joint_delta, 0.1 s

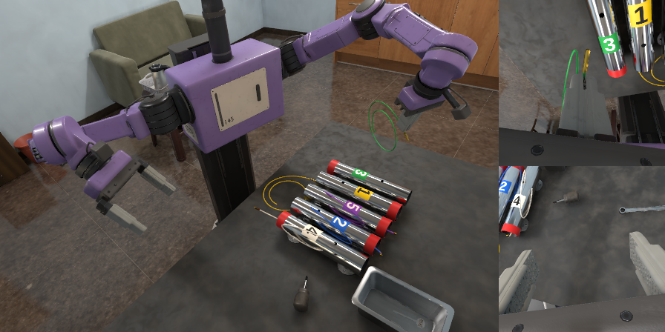R joints 100 111 109 123 93 86 -44, 411 -393 308, 58 40 -71, 57 -82 0, 94. L joints 124 29 59 69 74 138 -37, 533 231 262, -31 10 -95, -28 -96 0, 1. Torso joints 695. Base. Camera 881 -415 737, -67 36 -65, 56 82 -13

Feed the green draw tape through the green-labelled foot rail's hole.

L530478470551489496344499 B500500500
